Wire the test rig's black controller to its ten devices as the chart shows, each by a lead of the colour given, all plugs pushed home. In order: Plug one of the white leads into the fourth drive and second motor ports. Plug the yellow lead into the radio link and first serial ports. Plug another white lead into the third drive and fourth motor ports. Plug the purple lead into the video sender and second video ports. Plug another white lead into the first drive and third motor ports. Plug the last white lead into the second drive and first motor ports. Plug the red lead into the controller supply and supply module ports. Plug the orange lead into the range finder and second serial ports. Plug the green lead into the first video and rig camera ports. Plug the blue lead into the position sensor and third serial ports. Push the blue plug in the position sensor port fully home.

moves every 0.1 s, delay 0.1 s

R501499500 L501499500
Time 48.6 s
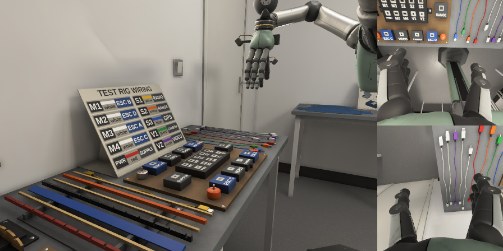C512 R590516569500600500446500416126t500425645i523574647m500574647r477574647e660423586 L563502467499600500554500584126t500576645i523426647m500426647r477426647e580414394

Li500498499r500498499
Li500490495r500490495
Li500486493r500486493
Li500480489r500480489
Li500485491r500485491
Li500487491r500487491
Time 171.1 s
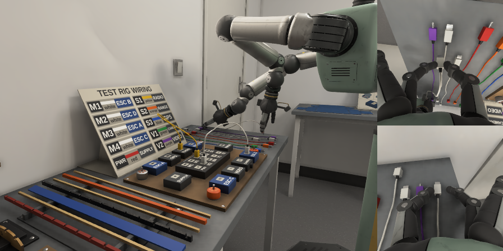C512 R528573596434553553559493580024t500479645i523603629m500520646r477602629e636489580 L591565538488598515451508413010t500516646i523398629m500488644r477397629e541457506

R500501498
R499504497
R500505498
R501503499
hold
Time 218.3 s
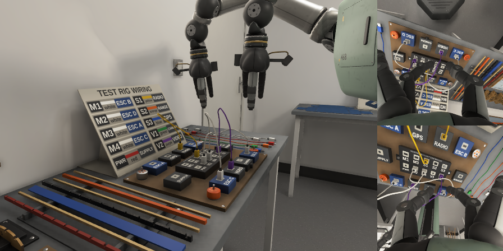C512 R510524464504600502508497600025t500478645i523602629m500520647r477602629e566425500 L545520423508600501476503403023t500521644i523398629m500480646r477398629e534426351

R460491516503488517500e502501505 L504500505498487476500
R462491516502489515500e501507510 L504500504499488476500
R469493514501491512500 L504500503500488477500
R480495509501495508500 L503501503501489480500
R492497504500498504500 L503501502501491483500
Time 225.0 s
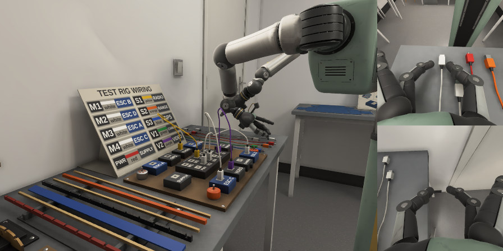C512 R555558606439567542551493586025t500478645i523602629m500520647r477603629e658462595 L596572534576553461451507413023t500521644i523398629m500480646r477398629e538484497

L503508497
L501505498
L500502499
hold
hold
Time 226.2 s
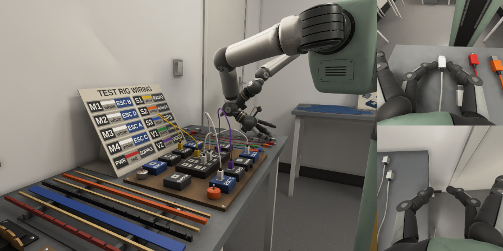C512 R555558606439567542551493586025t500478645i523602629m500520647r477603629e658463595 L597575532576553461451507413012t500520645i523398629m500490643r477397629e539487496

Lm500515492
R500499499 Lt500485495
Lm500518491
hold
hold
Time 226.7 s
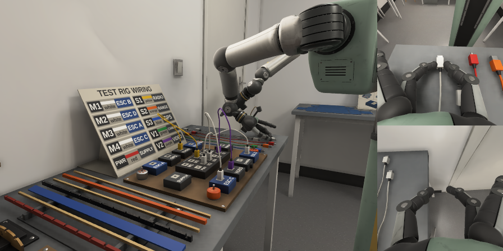C512 R555558606439567542551493586025t500478645i523602629m500520647r477603629e658463595 L597575532576553461451507413010t500515646i523398629m500487644r477397629e539487496

L500496498501500501500t500486494
L498491496502500502500
L495485491503499505500
L491481487505499510500e474479480
R498499496 L487477483508499515500e470470472
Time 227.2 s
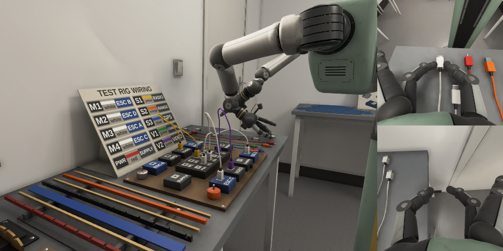C512 R555558606439567542551493586025t500478645i523602629m500520647r477603629e658463595 L596571530573559464451507413010t500515646i523398629m500487644r477397629e534485493

R496500493501500501500 L486477480511499518500
R491501485501500502500 L485479480513498521500
R484503477502500503500 L486483482513498522500
R477505468503499504500 L488487485513499523500
R472507460503499505500 L490492489512499523500
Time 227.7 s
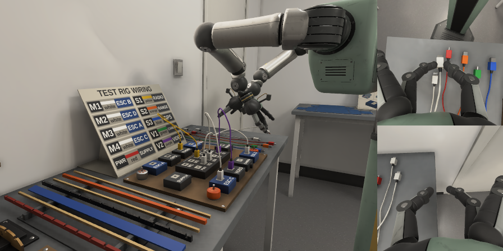C512 R549560599436564543551492586025t500478645i523602629m500520647r477603629e653465594 L587561522546587482451508413010t500515646i523398629m500487644r477397629e519469477

R469507457503500506500 L493497493512498523500
R469508456503500506500 L495501497513498523500e510481513
R472510460503500505500 L496505500513499523500
R477510468502500504500 L498508502511499521500
R485511478502500503500 L500509504510499518500
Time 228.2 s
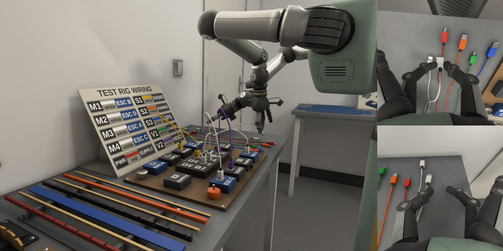C512 R532565577431555546551492586025t500478645i523602629m500520647r477603629e634475585 L583562521505600506450508414010t500515646i523398629m500487644r477397629e522458480

R491510486501500503500 L501507505508499514500
R496506493 L501504503505500508500
L501501500502500503500
hold
hold
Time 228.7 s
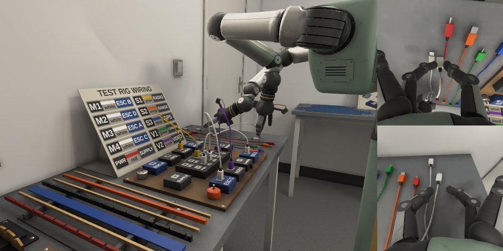C512 R528568572429553547551493586025t500478645i523602629m500520647r477603629e628480581 L582565523488598516450508414010t500515646i523398629m500487644r477397629e531458491

R501499499
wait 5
R501499500
hold
hold
hold
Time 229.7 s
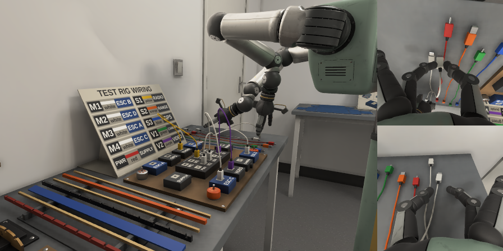C512 R529568573429553547551493586025t500478645i523602629m500520647r477603629e628479581 L582565523489598516450508414010t500515646i523398629m500487644r477397629e531458491

R491503505500504500500
R482506510500509500500
R478508511501511499500
R480508511501510499500
R488508507500506500500
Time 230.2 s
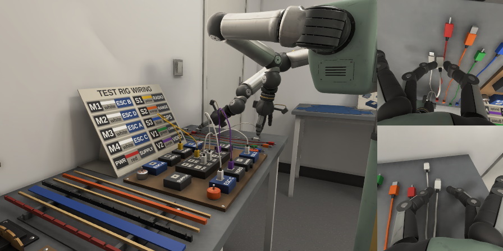C512 R521571577436553555561492579025t500478645i523602629m500520647r477603629e624486576 L582565523489598516450508414010t500515646i523398629m500487644r477397629e531458491

R496507504
R502504504
R505501505
hold
R500500499
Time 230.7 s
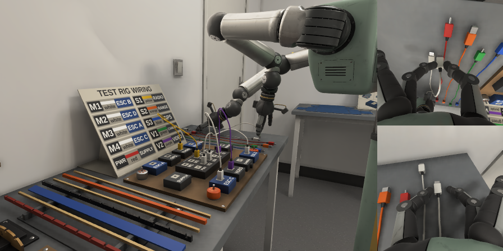C512 R520574580437553557564492577025t500478645i523602629m500520647r477603629e621490573 L582564523489598516450508414010t500515646i523398629m500487644r477397629e531458491

R499502497
R500504497
hold
R501501500
hold
hold
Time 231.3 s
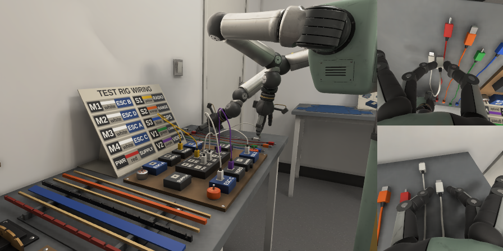C512 R519575580437553557564493577025t500478645i523602629m500520647r477603629e621490573 L582564522489598516450508414010t500515646i523398629m500487644r477397629e531458491

hold
Rt500519497m500487497
Rt500520496m500484494
Rm500484494
Rt500510497m500484493r498498502
Rr498498502
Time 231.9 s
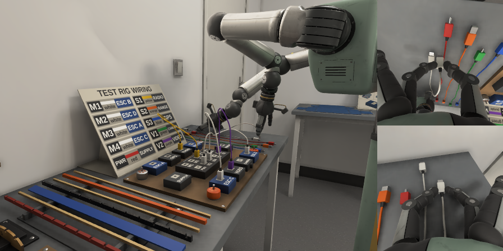C512 R519575580437553557564493577011t500488644i523602629m500516646r477603629e621490573 L582565522489598516450508414010t500515646i523398629m500487644r477397629e531458491

Rm501483493r498499501
Rm502483493r498500500
Rm502483493r498500500
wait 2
R502496501499501498500 L500498500
R504491501497501496500 L499496500
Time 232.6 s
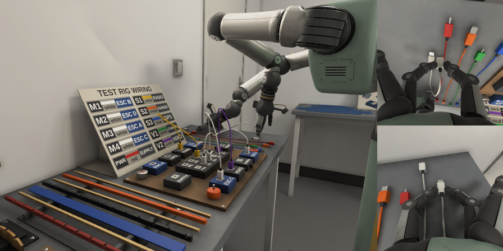C512 R519575580438553557564492577011t500488645i523602629m500516646r477603629e621490573 L582564522489598516450508414010t500515646i523398629m500487644r477397629e531458491

R505486503494501493500 L498495501
R506482505491501489500 L496493501500501501500
R508481508487501484500 L488490500500502502500
R511481510484502480500 L479486498501503503500
R517481509484505480500 L468483497501504504500e483481475
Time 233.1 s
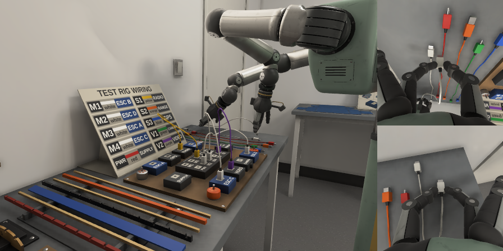C512 R523568583452574547564493577011t500487645i523602629m500516646r477603629e624488576 L578561523487598516448507415010t500515646i523398629m500487644r477397629e529455488

R523482505485508483500 L460480497501506505500
R532482502486512486500 L456477499502507505500
R541483500488515488500e500483503 L455475501502507506500
R546482499490518490500e504473507 L455475504502507507500
R546482498490521492500e506470508 L456475507502507507500
